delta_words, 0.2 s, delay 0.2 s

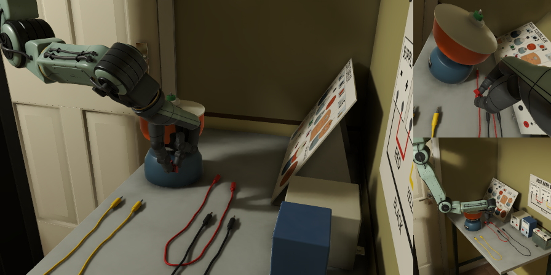R -75 375 758, 0 100 0, 70 0 72, 1, tips 19 42 149, 22 71 150, 8 54 76, -14 51 68. Base. Camera 485, 0 38 92, 100 1 0

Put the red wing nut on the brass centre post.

R up 33 away 1 cw 10 close 1t502511496i502489497m500500500r500500500 B500500500
